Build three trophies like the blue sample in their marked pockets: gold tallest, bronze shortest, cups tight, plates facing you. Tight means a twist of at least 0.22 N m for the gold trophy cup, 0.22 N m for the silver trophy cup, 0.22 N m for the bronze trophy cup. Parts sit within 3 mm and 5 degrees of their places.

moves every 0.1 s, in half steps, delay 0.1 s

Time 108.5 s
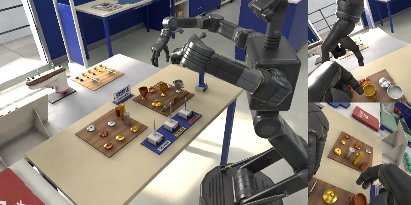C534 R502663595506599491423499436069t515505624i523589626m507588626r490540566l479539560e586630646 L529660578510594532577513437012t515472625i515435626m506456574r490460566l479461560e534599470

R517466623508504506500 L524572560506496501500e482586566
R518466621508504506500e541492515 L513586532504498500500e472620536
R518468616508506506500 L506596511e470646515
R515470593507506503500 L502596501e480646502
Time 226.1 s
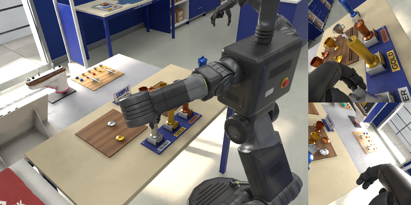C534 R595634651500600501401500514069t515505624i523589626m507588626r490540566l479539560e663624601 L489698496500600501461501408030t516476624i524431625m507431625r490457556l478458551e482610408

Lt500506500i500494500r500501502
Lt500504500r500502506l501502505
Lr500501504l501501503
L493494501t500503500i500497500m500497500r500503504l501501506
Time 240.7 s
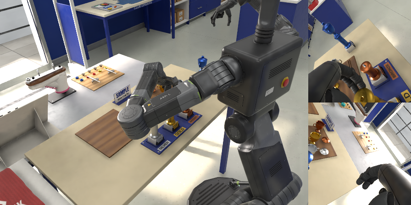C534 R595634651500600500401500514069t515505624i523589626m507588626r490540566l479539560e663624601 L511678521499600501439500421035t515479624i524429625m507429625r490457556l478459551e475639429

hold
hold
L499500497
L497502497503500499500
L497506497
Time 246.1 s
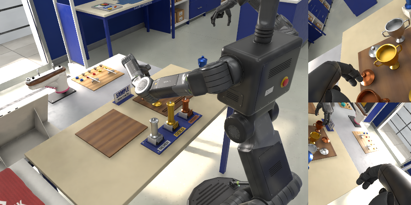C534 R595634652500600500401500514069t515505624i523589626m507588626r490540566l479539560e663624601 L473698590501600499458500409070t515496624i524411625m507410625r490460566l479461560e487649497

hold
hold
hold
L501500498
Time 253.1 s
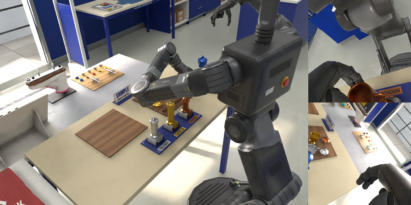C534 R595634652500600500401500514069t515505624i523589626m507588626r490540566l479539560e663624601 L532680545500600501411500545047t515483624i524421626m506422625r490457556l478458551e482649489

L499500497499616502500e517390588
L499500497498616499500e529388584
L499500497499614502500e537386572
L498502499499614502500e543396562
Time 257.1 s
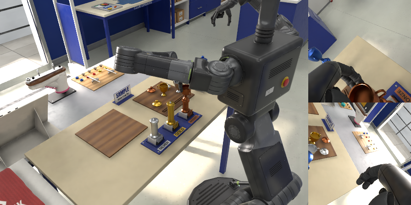C534 R595634652500600500401500514069t515505624i523589626m507588626r490540566l479539560e663624601 L532680545500600499417500445047t516484624i523423625m506423625r490460560l479460554e470601474

L499500497500584500500
L499500497500602500500e517538566
L499500497500618500500t500477495r499499498l500499498
L499500497500622500500e544512599
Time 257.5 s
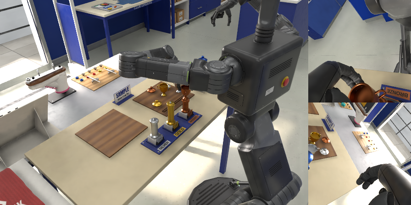C534 R595634651500600500401500514069t515505624i523589626m507588626r490540566l479539560e663624601 L532680545500600500400500506047t516484624i523423626m506423625r490459558l478459552e471611483

L499500497499622502500
L500500496501620503500e556500593
L499500497501620503500
L499500497499622502500t499478495r500499499e557494575
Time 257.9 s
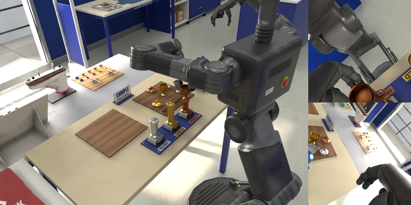C534 R595634652500600500401500514069t515505624i523589626m507588626r490540566l479539560e663624601 L532680545501600500439500580047t516484624i523423626m506423625r490458556l478458551e481613502

L499500497499624502500e557486566
L499500497501624503500
L499498497501596503500t499489499i500505500m500506499
L499498497501550503500t501500500i500500501m500501500r500501500
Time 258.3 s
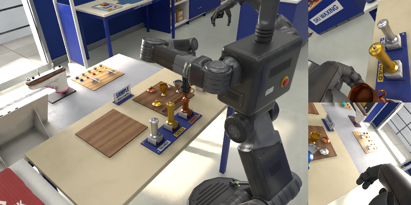C534 R595634652500600500401500514069t515505624i523589626m507588626r490540566l479539560e663624601 L532680545501600499521500598047t515484624i523423626m506423625r490457556l478458551e491611514

L497494497t500501500i500499500m500499500
L498488499t500501500i500498500m500498500
L498480499502476501500t499501500i500498499m500498500e499484497
L501476498502434501500t500502500i500497500m500497500
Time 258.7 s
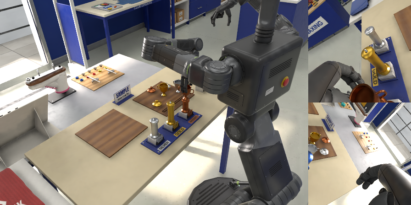C534 R595634651500600500401500514069t515505624i523589626m507588626r490540566l479539560e663624601 L532679545500600499531501595052t516487624i524420626m506420626r490458556l478458551e493610516

L499476497502400501500t500507500i500492500m500492500r500501502l501502502
L497484497500388500500i500492500r500501506l501502505e457506453
L497492497500388500500t499504500i500496500m500496500r500501505l500501504e453502443
L499496497500386500500l500501503e451502436
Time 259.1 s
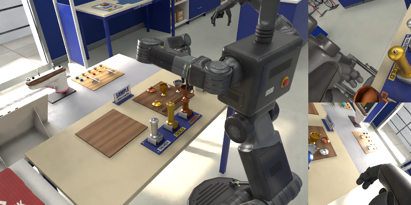C534 R595634652500600500401500514069t515505624i523589626m507588626r490540566l479539560e663624601 L532675545499600500464500593065t516493624i524412626m506413626r490459560l479460554e487609510

L500498496501386498500r500499504l500500502
L500498496501388498500e448498413
L500498496501388498500l500500502
L499498497502386501500r500500502e462480410
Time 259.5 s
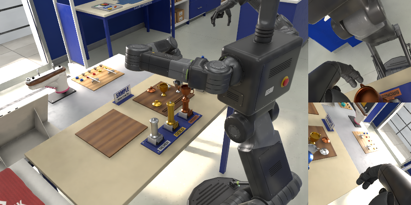C534 R595634651500600500401500514069t515505624i523589626m507588626r490540566l479539560e663624601 L532675545500600499408500538065t515493624i524413626m506413626r490459564l478460557e477609495

L499500497503390499500l500500502
L500498496503394499500r500501501e479464421
L500498496503406499500r500501501
L502498496503428499500l501500501e500448465
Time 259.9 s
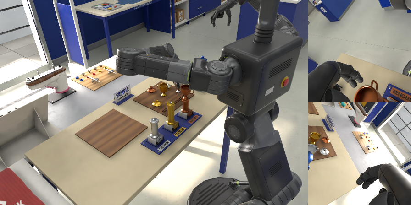C534 R595634651500600500401500514069t515505624i523589626m507588626r490540566l479539560e663624601 L531675545500600499407499462065t515493624i524413626m506413626r490459566l478461559e470604478

L503500499503448499500e509444489
L501500498500456500500
L499500497500458500500e523432512
L500502496500456500500e519448510
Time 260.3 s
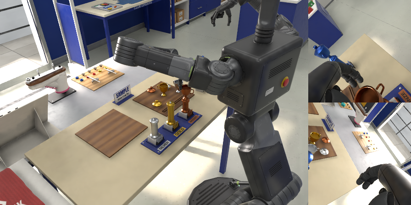C534 R595634652500600500401500514069t515505624i523589626m507588626r490540566l479539560e663624601 L532675545500600500429500430065t515493624i524413626m506413626r490460566l479461559e472593474

L502504494500456500500e504494502
L502508494500456500500e483546488
L499510497500454500500e473574482
L496510498502454501500e479582489
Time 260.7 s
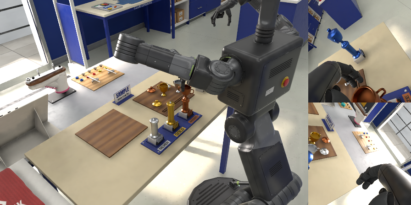C534 R595634652500600500401500514069t515505624i523589626m507588626r490540566l479539560e663624601 L532677545500600499453499412065t515493624i524413626m506413626r490460566l479461559e472591474

L498510499503458499500t500497500i500501500m500503500e485572494
L500510500503474499500t500491500i500507500m500509500e492548499
L501512498500490500500t500488500i500510500m500512500e498528504
L499508497t500489500i500510500m500512500e499510502
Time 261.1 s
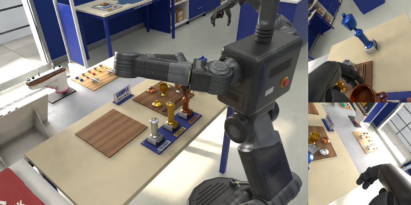C534 R595634651500600500401500514069t515505624i523589626m507588626r490540566l479539560e663624601 L532679545501600500476500403055t515488625i524417626m506419626r490460566l479461559e469605472

Lt500502500i500511500m500501500
Lt500496499i500501499m500503498r500500499
L500500496t501486498i499503499m500506498r500500497l500500498
Lt502476496i499505498m500510497
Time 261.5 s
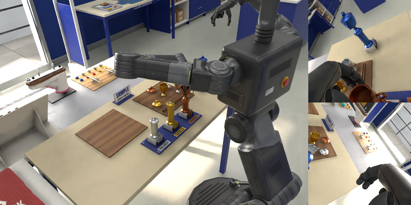C534 R595634652500600500401500514069t515505624i523589626m507588626r490540566l479539560e663624601 L532680545500600500476500403049t515487624i524423626m506423625r490460566l479461559e469606472

L499498497500502500500i499508498r500500497l501500497
L501498498500520500500t501478496i499511498m500513497r500500497e502476501
L502498496500542500500r500500497l501499498
L502498496500554500500r500500497l500500498e514440513
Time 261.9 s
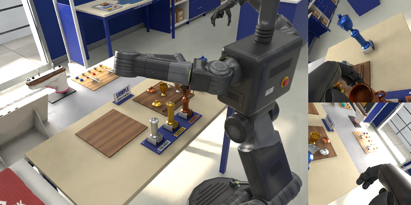C534 R595634651500600500401500514069t515505624i523589626m507588626r490540566l479539560e663624601 L532680545500600499467499406047t515484624i524423625m506423625r490460562l479461556e469604472

L499498497500556500500r500500497l500500498
L496498498500552500500e513464516
L498498499502548501500r500499497l500499498
L500500496501546498500
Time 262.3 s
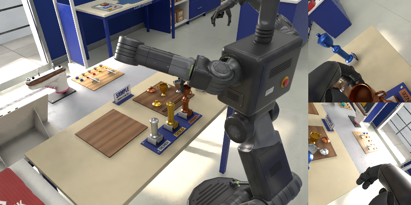C534 R595634652500600500401500514069t515505624i523589626m507588626r490540566l479539560e663624601 L532680545500600499434499425047t516484624i524423625m506423625r490460559l479460554e472593475

L500498496501548498500
L499498497500550500500r499499499l500499498
L501500498500568500500
L501500498500586500500e504554541
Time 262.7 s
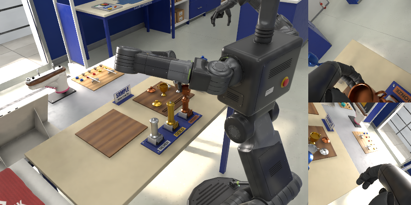C534 R595634651500600500401500514069t515505624i523589626m507588626r490540566l479539560e663624601 L531680545500600500412499452047t516484624i524423625m506423625r490459557l478459552e470602475

L502500496500602500500r500498499
L499500497500610500500e529528584
L499500497500612500500
L499500497500612500500e543508588
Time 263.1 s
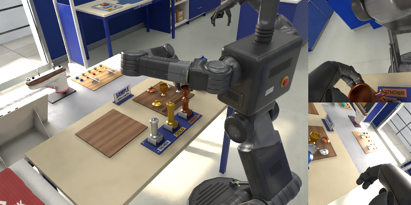C534 R595634652500600500401500514069t515505624i523589626m507588626r490540566l479539560e663624601 L532680545500600500402500522047t516484624i524423625m506423625r490457556l478458551e473611487

L500500496500614500500
L499500497499616502500e555496585
L501500498501614503500
L501500498501614503500e553486564
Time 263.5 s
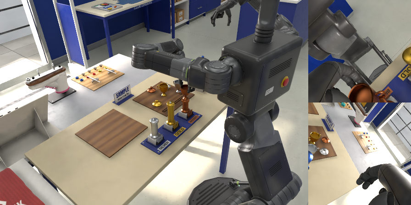C534 R595634652500600500401500514069t515505624i523589626m507588626r490540566l479539560e663624601 L532680545501600500449501586047t516484624i524423625m506423625r490457556l478458551e482613504

L499500497501612503500
L499500497501612503500t499480496i499508499m500511497e541484541
L499498497501582503500t499491499i499504500m500505499
L499496497501540503500t500501500i500499500m500500501
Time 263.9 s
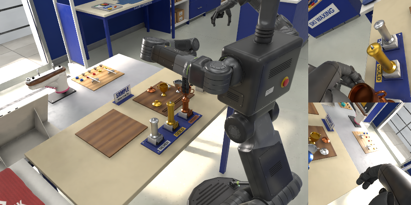C534 R595634652500600500401500514069t515505624i523589626m507588626r490540566l479539560e663624601 L532680545501600500524500597047t516485624i524423625m506423625r490457556l478458551e491610515

L496492498t500501500m500499500
L497488497t500502500i500499500m500499500
L499480497502464501500t500502500i500498500m500498499e494488493
L501474498500418500500t500503500i500496500m500496500e479492478
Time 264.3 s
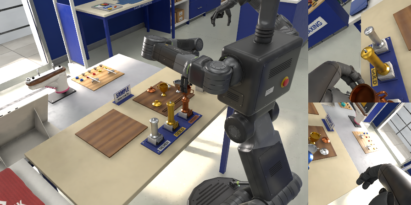C534 R595634651500600500401500514069t515505624i523589626m507588626r490540566l479539560e663624601 L532679545500600500531500595052t516487624i524421625m506421626r490457556l478458551e493609516

L499478497500388500500t499507500i500492500m500492500r500502504l500501504e464502463
L497486497500380500500t499505500m500494500r500501503l500501503e450508444
L497494497500378500500i500497500r500502507l501502506e446508433
L497496497501378498500r500500504l500500503
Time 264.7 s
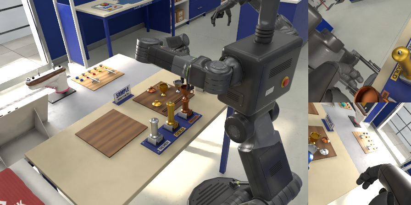C534 R595634652500600500401500514069t515505624i523589626m507588626r490540566l479539560e663624601 L532675545499600500455500589065t515493624i524413625m506414626r490458559l478460554e486608509

L500498496501378498500r500500504l500500503e446502414
L500500496501378498500r500500502l500500502
L500498496502378501500r500500502e456482401
L499498497502378501500
